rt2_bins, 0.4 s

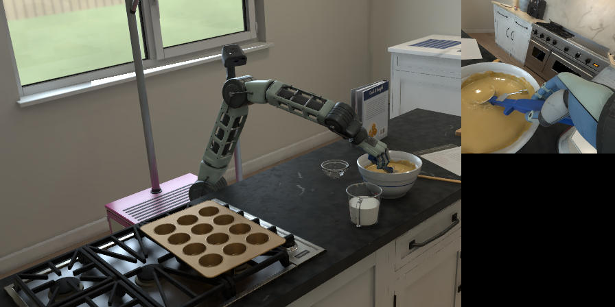R 917 192 1035, -10 36 -93, 96 28 1, 19, tips 13 20 105, 18 52 106, 3 52 105, -10 48 101, -23 47 92. Camera 2001 -1278 1780, -74 57 -36, 63 77 -8

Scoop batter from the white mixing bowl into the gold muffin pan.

0 131 115 133 180 142 130 241 128 128 128 128 128 128 128 128 128 128 128 128 128 128 128
